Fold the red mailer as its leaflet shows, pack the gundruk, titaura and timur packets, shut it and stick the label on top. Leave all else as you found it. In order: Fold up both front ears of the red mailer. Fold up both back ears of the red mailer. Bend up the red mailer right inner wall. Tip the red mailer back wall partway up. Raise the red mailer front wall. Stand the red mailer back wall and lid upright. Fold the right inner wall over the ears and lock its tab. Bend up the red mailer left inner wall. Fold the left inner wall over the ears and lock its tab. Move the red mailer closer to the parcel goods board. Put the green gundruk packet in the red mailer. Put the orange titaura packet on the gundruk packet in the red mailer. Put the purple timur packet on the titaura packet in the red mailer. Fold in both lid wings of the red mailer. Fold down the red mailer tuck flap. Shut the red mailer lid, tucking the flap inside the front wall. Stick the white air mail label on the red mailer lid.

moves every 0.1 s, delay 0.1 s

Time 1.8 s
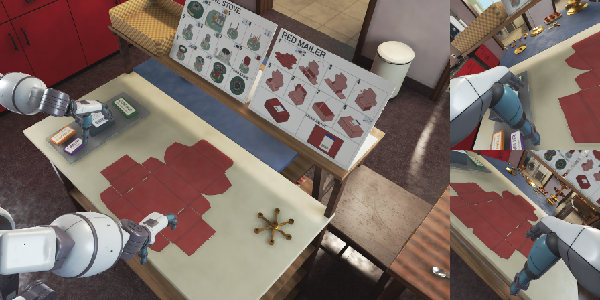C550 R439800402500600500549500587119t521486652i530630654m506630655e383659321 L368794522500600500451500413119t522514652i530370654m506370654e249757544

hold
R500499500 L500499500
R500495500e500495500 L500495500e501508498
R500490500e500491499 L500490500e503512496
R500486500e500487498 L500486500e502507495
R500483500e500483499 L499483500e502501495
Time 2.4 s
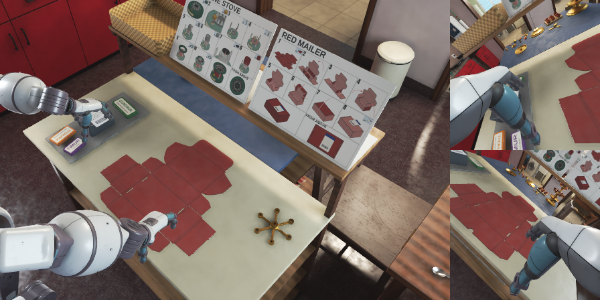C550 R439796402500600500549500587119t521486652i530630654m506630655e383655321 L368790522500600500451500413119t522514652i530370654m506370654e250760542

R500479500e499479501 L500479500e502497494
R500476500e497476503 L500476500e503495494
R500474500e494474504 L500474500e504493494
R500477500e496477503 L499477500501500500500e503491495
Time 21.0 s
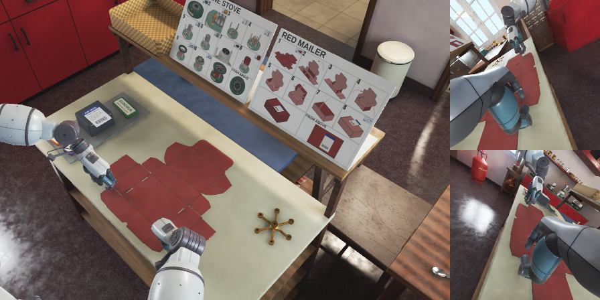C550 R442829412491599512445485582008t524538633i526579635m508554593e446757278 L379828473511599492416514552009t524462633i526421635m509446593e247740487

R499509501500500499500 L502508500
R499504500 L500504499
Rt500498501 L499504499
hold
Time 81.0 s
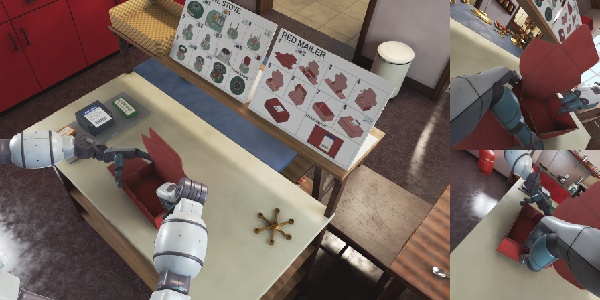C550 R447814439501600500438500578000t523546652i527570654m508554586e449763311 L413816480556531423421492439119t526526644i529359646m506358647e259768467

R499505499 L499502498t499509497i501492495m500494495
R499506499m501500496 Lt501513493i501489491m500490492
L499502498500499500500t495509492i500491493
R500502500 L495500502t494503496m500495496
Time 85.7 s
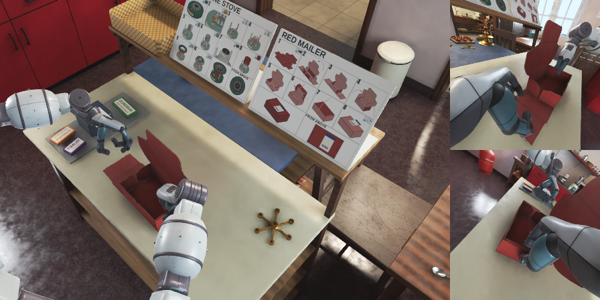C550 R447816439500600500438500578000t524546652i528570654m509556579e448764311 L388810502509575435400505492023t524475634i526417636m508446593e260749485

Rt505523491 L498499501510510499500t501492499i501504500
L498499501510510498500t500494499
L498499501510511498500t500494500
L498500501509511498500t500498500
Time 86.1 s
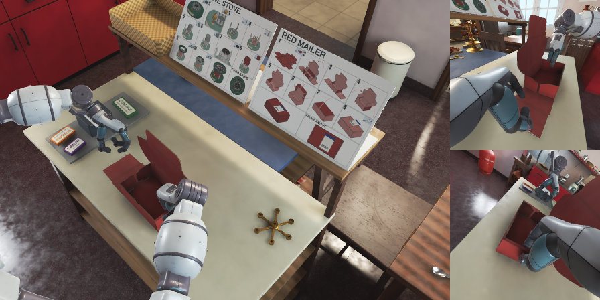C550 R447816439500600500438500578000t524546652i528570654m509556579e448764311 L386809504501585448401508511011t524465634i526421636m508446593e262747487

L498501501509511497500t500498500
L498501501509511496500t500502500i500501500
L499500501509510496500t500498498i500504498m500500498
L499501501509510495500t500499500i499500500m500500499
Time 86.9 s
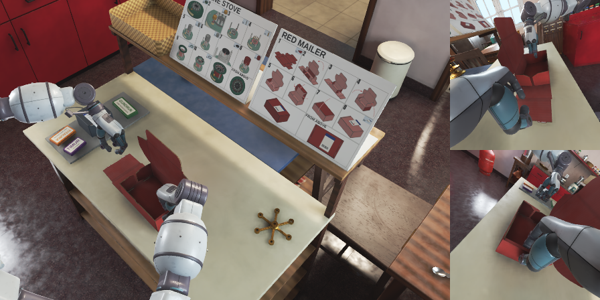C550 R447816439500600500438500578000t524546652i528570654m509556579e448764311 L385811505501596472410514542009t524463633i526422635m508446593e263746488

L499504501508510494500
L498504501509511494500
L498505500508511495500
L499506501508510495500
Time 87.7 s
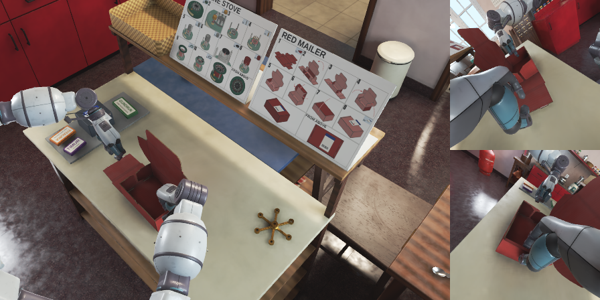C550 R446816439500600500438500578000t524546652i528570654m509556579e448764311 L384820507510599490430514570009t524462633i526421635m508446593e265749486

L500501500
hold
L500501500
L500509501
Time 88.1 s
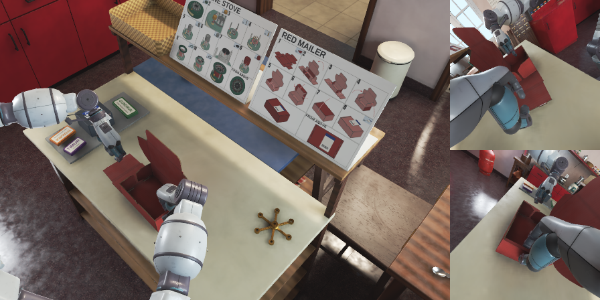C550 R446816439500600500438500578000t524546652i528570654m509556579e448764311 L384820507510599491430514570009t524462633i526421635m508446593e265749486

Rt506523491 L499520502499499501500
L500523502e507506497
L502518500e506504498
L505510496
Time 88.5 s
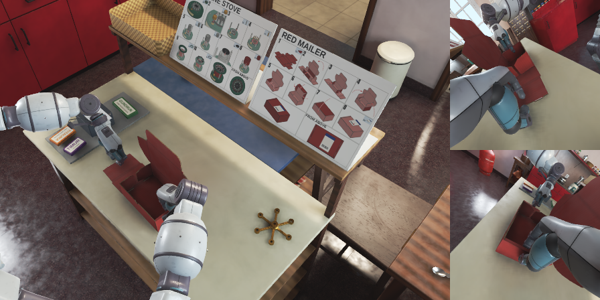C550 R447816439500600500437500578000t524546652i528570654m509556579e448764311 L385829507510599490429514569008t524462633i526421635m508446593e268752485

L507504491
L507495490
L505485494499500499500
L505478496498500498500
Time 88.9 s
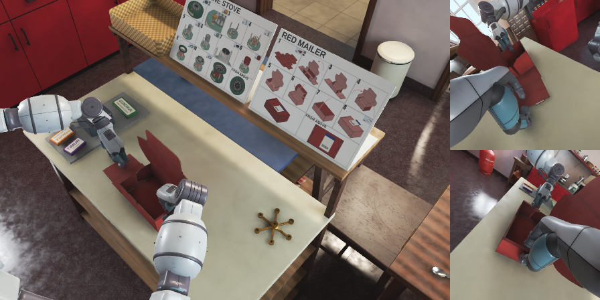C550 R447816439500600500437501578000t524546652i528570654m509556579e448764311 L387825504510599489429515569011t524465634i526421635m508446593e268752485

L506477493498500498500t501496499
L509479490497501497500
L512481487496501497500t501494498
L514484485496500496500t501493497
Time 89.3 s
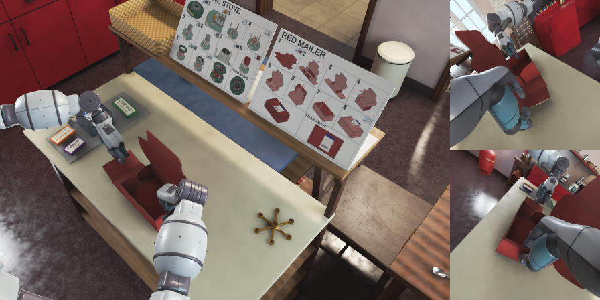C550 R447816438501600500437501578000t525546652i528569653m509556579e448764311 L391816501514598486430520569012t524466634i526421635m508446593e267751486

L515487483496500495500t501492497
L516493482495500496500t501492498e505505497
L517497481495500496500
L515505484498500499500
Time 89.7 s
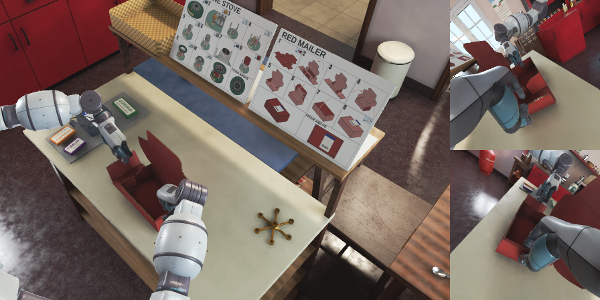C550 R447816438501600500438501578000t525546652i528569653m509556579e448764311 L397812494520596481431527567004t525457630i526421635m508446593e269752485

L511513488502500502500t500503502i500501500
L505514494503500504500t499504504i500504500
L499511500503500504500t499504506i500505500
L498502504503500503500t500502501i500501499
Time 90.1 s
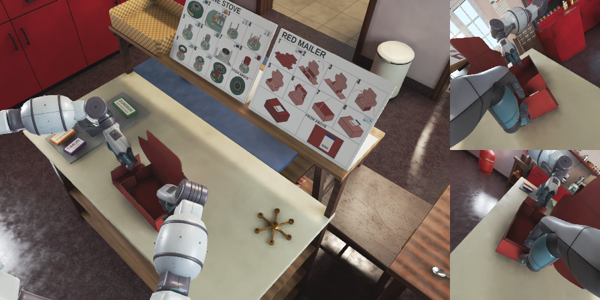C550 R447816438500600500437501578000t525546652i528569653m509556579e448764311 L399816492515598485430521568003t524459633i527425636m508446593e271753484

L497500505503500503500t500499499i500501498m500500498
L498500503502500502500t501496497i501504497m500501496
L499500501t501494497i501506497
Li501504498m500500496
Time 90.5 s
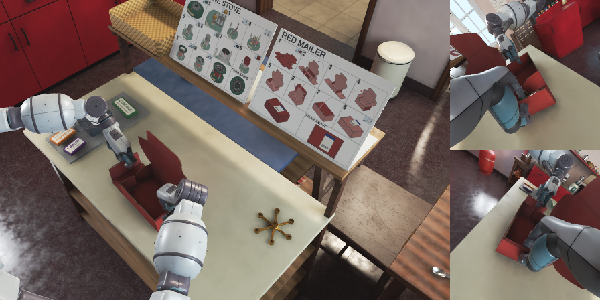C550 R447816439501600500437501578000t525546652i528569653m509556579e448764311 L398816493512598487430518569000t525456631i528429632m508447589e271752485

Lt500494499i500504500m500500496
Lt500496500i500502501m500500496
Lt500496499i500502500m500500496
Lm500500496
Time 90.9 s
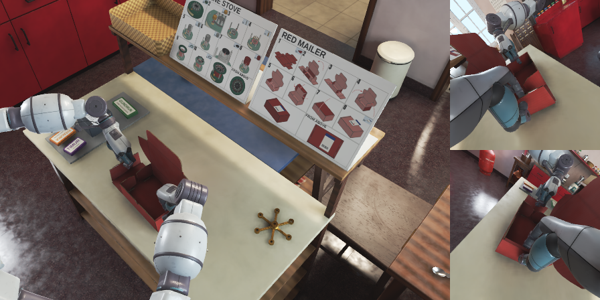C550 R447816439501600500437501578000t525546652i528569653m509556579e448764311 L398816493512598487430518569000t525453631i528431633m509446585e271752485

Lt501494499i501504499m500500496
Lm500500496
Lm500499497
Lt501494498i501506498
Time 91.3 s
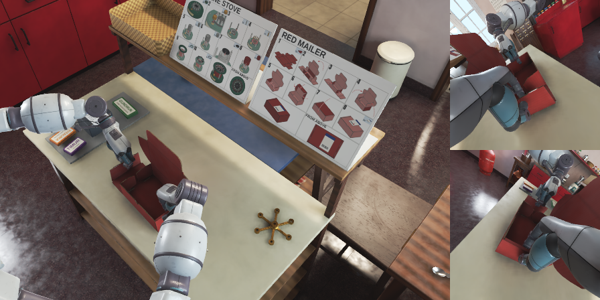C550 R447816439501600500437501578000t525546652i528569653m509556579e448764311 L398816493512598487430518569000t525453632i528432634m509446580e271752485

Lt501493497m500498499
hold
L503492497501501500500
L506480494
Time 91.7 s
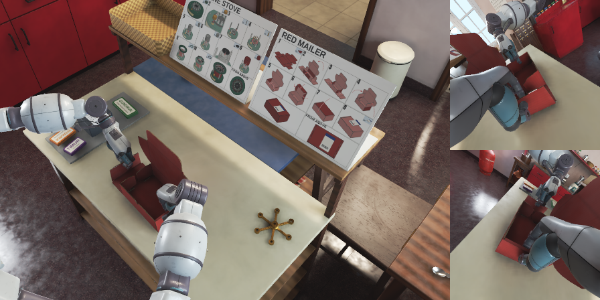C550 R447816439501600500437501578000t525546652i528569653m509556579e448764311 L398814493512599488430517569000t525453632i528432634m509444579e271752486

Rt507524490 L510474491501501501500
L512475487502500503500
L515478484503500504500
L517481481504500504500e515492508
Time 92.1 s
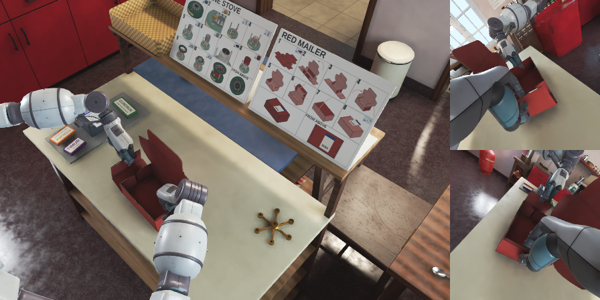C550 R447816439501600500437501578000t525546652i528569653m509556579e448764311 L403803487507599492429511570000t525453632i528431635m509444579e274748488

L519485479504501504500e519493506
L520489478504501504500t501493497e522497504
L515493484502500503500t500497499i500503498
L506497493t500501500i500501500
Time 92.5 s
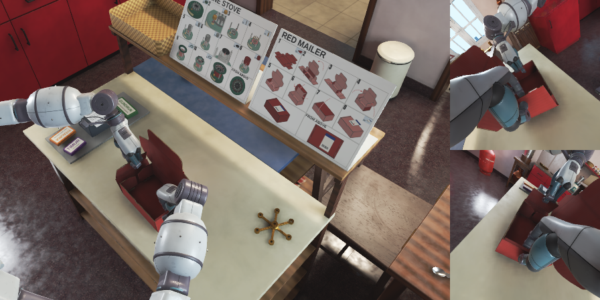C550 R447816439500600500437501578000t525546652i528570653m509556579e448764311 L410799480502600498429503570000t524453632i528431635m509444579e282746491

Li500500499
L499499502
L499499502t500501500i500499500
L499498501t500502500i500498500
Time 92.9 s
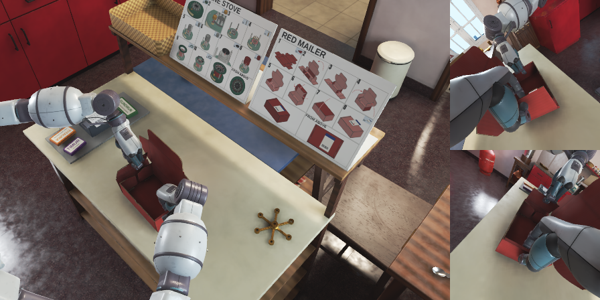C550 R446816439500600500437501578000t525546652i528570653m509556579e448764311 L410799481502600497429504570000t524455633i528430635m509444579e282746491

L496484505499500499500t500506500i499493500m500501502
L491466511497500497500t501510502i499491500m500501507
L481469522496500496500t501511501m500500507
L470490532496500497500t500504500m500500507
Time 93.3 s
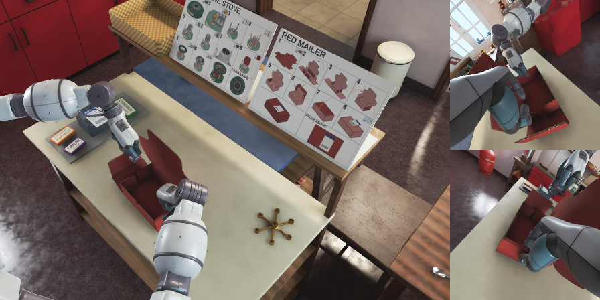C550 R447816439500600500437500578000t525546652i528570653m509556579e448764311 L406788485506600494429508570011t525464634i527421635m509445584e276743493

L464504539497500498500t499499499m500500507
L463507541498500498500m500501506e471491501
L464509540498500499500m500501504e475490501
L465513537i499500500m500500502e479492499
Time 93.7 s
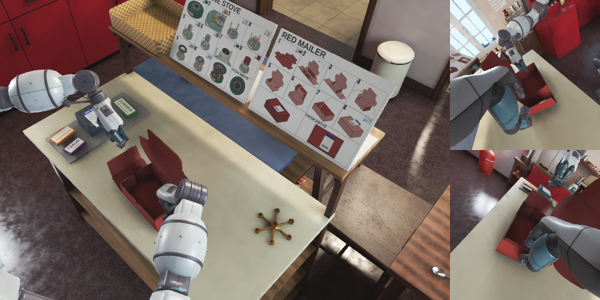C550 R446816439500600500437500578000t525546652i528570653m509556579e448764311 L388791504509599490430514570010t524464633i527421635m509446592e264739493

L465515537500500500500m500500501e482495499
L466516537e484495499
L475513525
L491504511
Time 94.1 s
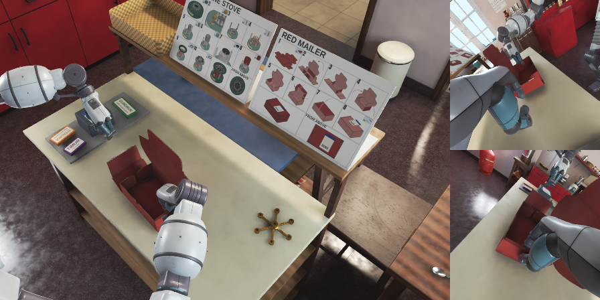C550 R446816439500600500437501578000t525546652i528570653m509556579e448764311 L375797517510599490430514570010t524463633i526421635m509446593e257737492

hold
hold
hold
hold
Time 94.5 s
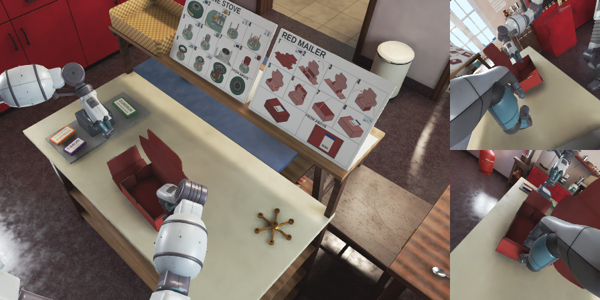C550 R446816439500600500437500578000t525546652i528570654m509556579e448764311 L376797516510599490430514570010t524463633i526421635m509446593e257737492

L500500500t500500501i500499501
Lt500505507i498492509
Lt501517517i496476518
Lt500536519i496460516
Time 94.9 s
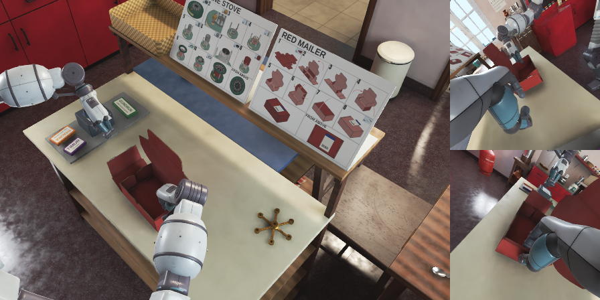C550 R446816439500600500437500578000t525546652i528570654m509556579e448764311 L375797516509599490430514570021t524469641i524410646m509446593e257737492

Lt499539512i498465508
Lt499532503i500475500
Lt497517498
Lt498508498
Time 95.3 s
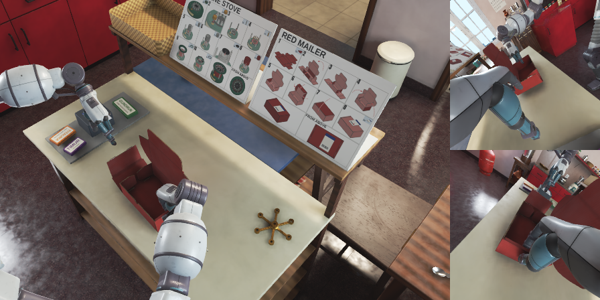C550 R446816439500600500437500578000t525546652i528570654m509556579e448764311 L375797516509599490430514570083t523511653i522371653m509446593e257737492

hold
L501503500499501499500t500499500i500501500
L503512499495501495500
L505521498491501491500t500496501i500502500
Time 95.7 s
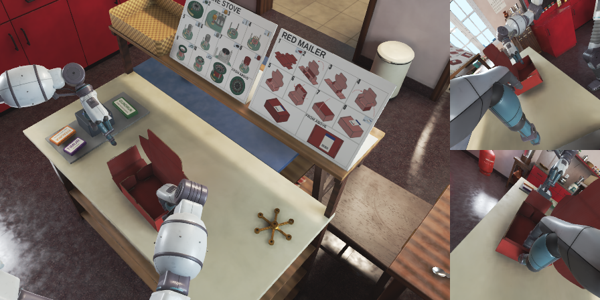C550 R446816439500600500437500578000t525546652i528570654m509556579e448764311 L376798516513598487431518570081t522512652i522376654m509446593e258739491

L506526496490501490500
L507526494491500491500t500495501i499500500
L508527491491500492500t500494501i499501500
L511524488491500492500t500498500i500497499
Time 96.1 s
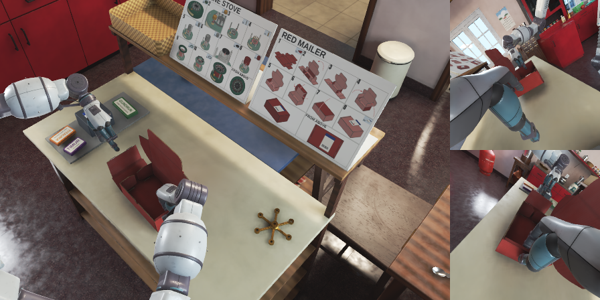C550 R446816439500600500437500578000t525546652i528570654m509556579e448764311 L380810513526593473435538566074t522507653i521379655m509446593e263749486

L516514482491500491500t500497500i500501499
L520504477491500491500t500495501i500503501e510517489
L519496478491500491500t500499500i500499500e508513491
L517492480492500493500t500497500i500501500
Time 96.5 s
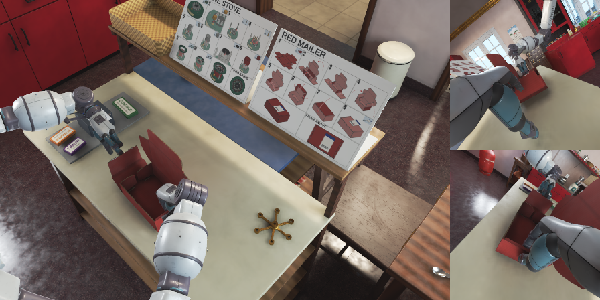C550 R446816439500600500437500578000t525546652i528570654m509556579e448764311 L388812504538583460442555560069t522502654i521380656m509446593e268757481

L517491482495500495500t500498499i500501499
L518491481496500496500t500496500i500503499
L517491480496500497500t500496500i500503498
L517493480497500497500t500495500
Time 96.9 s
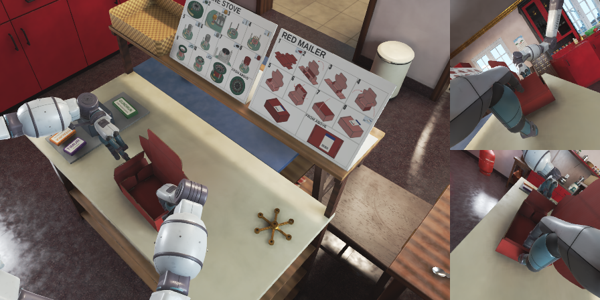C550 R446816439500600500437500578000t525546652i528570654m509556579e448764311 L396807495543578455446563556063t522499653i521387656m509446593e270760478

L517496481497499497500i500504499e506507494
L516499483497499497500t500496500i500501500e506507494
L514500484497500497500t500495500i500504500e507507494
L513503485
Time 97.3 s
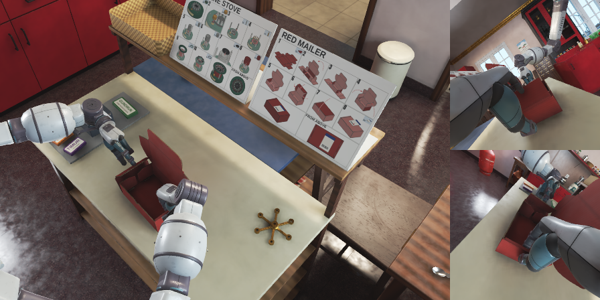C550 R446816439500600500437500578000t525546652i528570654m509556579e448764311 L403806487547574452448568553056t522494653i522391655m509446593e273764475

L512503488t500496500
L510504490t500496500i500504500
L509504491t500496500
L508505492t500496500i500504500
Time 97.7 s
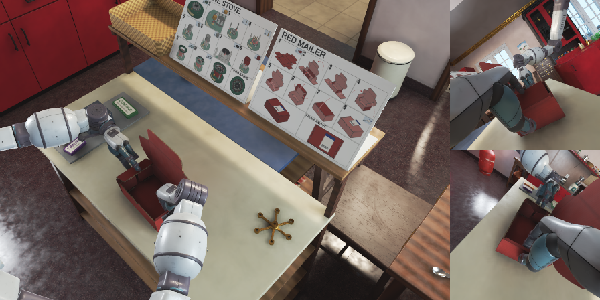C550 R446816439500600500437500578000t525546652i528570654m509556579e448764311 L408807483547573451449568552048t522489653i522396655m509446593e276766474

L507505493502500501500t500496500i500504500
L506505494504500503500t500496500i500504500
L505502494507500506500t500496500i500504500
L505502494509500509500t500496500i500505500
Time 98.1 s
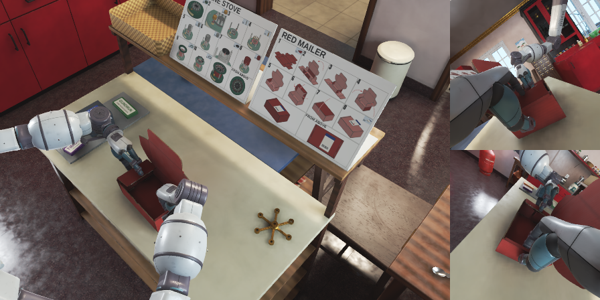C550 R446816439500600500437500578000t525546652i528570654m509556579e448764311 L410809480544578455446562556041t522485653i522400655m509446593e277765474

L505501495510500510500t500496500i500499500
L504503495510500509500t500494500i500498500e499486514
L502505496509500509500t500492500
L500508496508500508500t500496500
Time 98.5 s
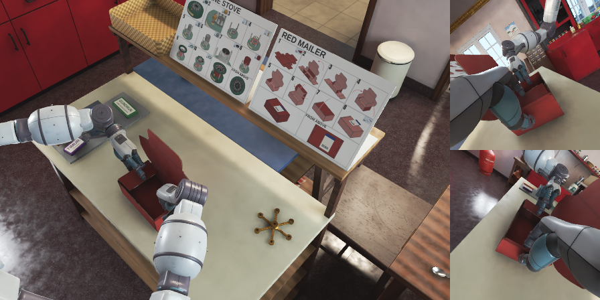C550 R446816439500600500437500578000t525546652i528570654m509556579e448764311 L411812478530590469437543565034t522477653i521399655m509446593e277760480

L500507497506500506500t499497500
L501506498505500504500t499497500
L501505499504500504500
L501505500504500504500t500497500
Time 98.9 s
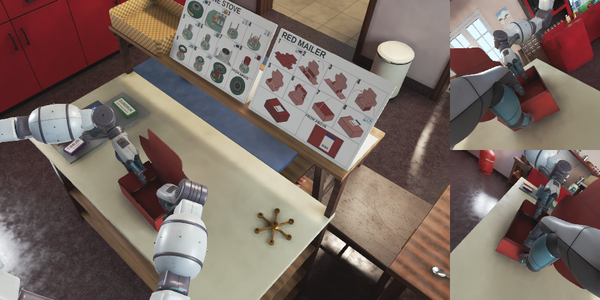C550 R446816439500600500437500578000t525546652i528570654m509556579e448764311 L411814477525594475435535567032t521474653i521399655m509446593e277758482

L501504500504500504500t500497500
L500502500504500503500t500497500
L500501501504500503500t500497500
L500502500503500503500t500497500
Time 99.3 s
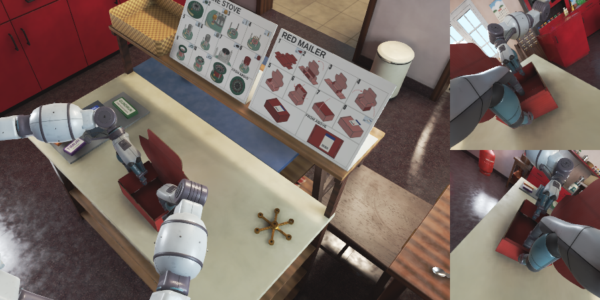C550 R446816439500600500437500578000t525546652i528570654m509556579e448764311 L411815478520596480433528569029t521471653i522399655m509446593e278756483

L501503500504500504500t500497500
L500503500504500504500t500498499i500503500
L500502500504500504500t500496499i500506500m500500499
L500503500504500504500i500507500m500500497
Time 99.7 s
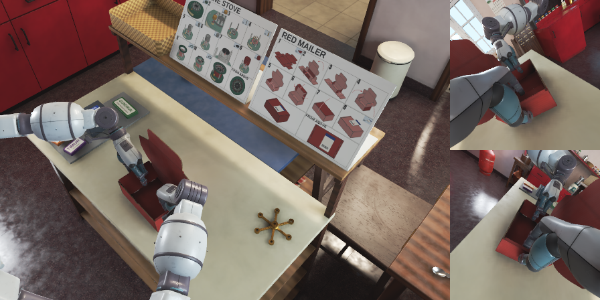C550 R446816439500600500437500578000t525546652i528570654m509556579e448764311 L411816478514598485432521570026t521469653i521399655m509446592e279754485

hold
L500502501
Lm500500499
Lm500500499
hold
L500502501501500502500
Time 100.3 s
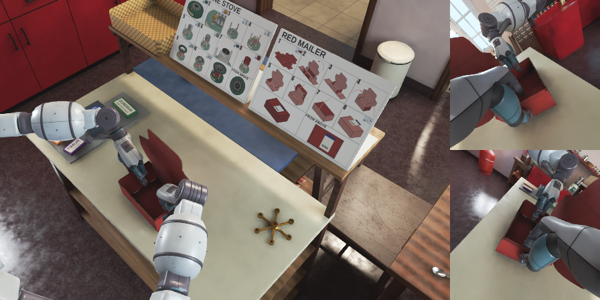C550 R446816439500600500437500578000t525546652i528570654m509556579e448764311 L411816478512598487431518571025t521468653i521400655m509446589e280754485

L500503501502500503500
L499503501503500503500
L499502502503500502500
L499503502503500502500
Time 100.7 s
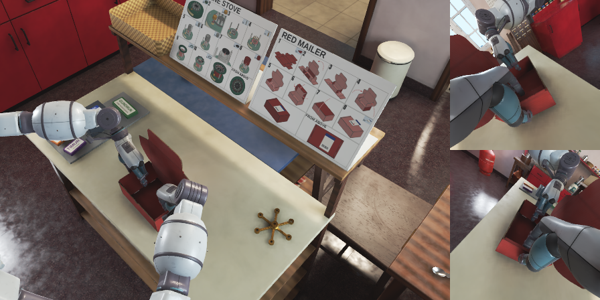C550 R446816439500600500437500578000t525546652i528570654m509556579e448764311 L411816478510599490431514571024t521467653i521400655m509445589e281753486

L499503502502500502500
L499502502501500502500
hold
hold
